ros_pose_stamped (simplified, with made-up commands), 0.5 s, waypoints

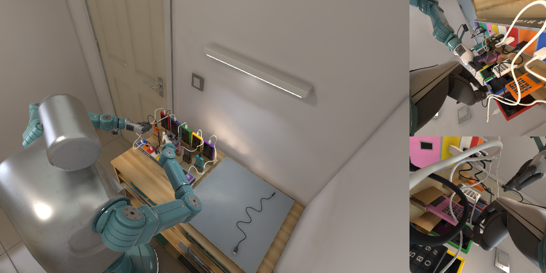R 604 84 953, 97 2 -25, -1 100 1, 0, tips 17 36 107, 19 54 109, 6 43 74. L 531 240 990, 96 0 -27, 0 100 0, 3, tips 16 -34 124, 16 -58 126, 6 -45 63. Base. Camera -15 -521 1843, 58 39 -71, 63 -77 9
right_pose: {position: {x: 0.6035, y: 0.0838, z: 0.9529}, orientation: {x: -0.001, y: 0.792, z: 0.009, w: 0.611}}
right_gripper: {position: 0.0000}
right_thumb: {thumb_x: 0.0169, thumb_y: 0.0364, thumb_z: 0.1067}
right_index: {index_x: 0.0190, index_y: 0.0540, index_z: 0.1088}
right_middle: {middle_x: 0.0061, middle_y: 0.0433, middle_z: 0.0739}
left_pose: {position: {x: 0.5314, y: 0.2396, z: 0.9902}, orientation: {x: -0.001, y: 0.797, z: 0.000, w: 0.604}}
left_gripper: {position: 0.0027}
left_thumb: {thumb_x: 0.0156, thumb_y: -0.0340, thumb_z: 0.1242}
left_index: {index_x: 0.0160, index_y: -0.0584, index_z: 0.1256}
left_middle: {middle_x: 0.0064, middle_y: -0.0449, middle_z: 0.0628}
base: {forward: 0.0000, left: 0.0000, turn_left: 0.000}

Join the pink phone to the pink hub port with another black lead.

right_pose: {position: {x: 0.6038, y: 0.0820, z: 0.9369}, orientation: {x: 0.000, y: 0.793, z: 0.009, w: 0.609}}
right_gripper: {position: 0.0001}
right_thumb: {thumb_x: 0.0198, thumb_y: 0.0507, thumb_z: 0.0981}
right_index: {index_x: 0.0224, index_y: 0.0389, index_z: 0.0992}
right_middle: {middle_x: 0.0062, middle_y: 0.0433, middle_z: 0.0682}
left_pose: {position: {x: 0.5320, y: 0.2396, z: 0.9898}, orientation: {x: 0.000, y: 0.802, z: 0.001, w: 0.598}}
left_gripper: {position: 0.0000}
left_thumb: {thumb_x: 0.0183, thumb_y: -0.0598, thumb_z: 0.1134}
left_index: {index_x: 0.0203, index_y: -0.0330, index_z: 0.1138}
left_middle: {middle_x: 0.0063, middle_y: -0.0449, middle_z: 0.0636}
base: {forward: -0.0002, left: -0.0004, turn_left: 0.000}
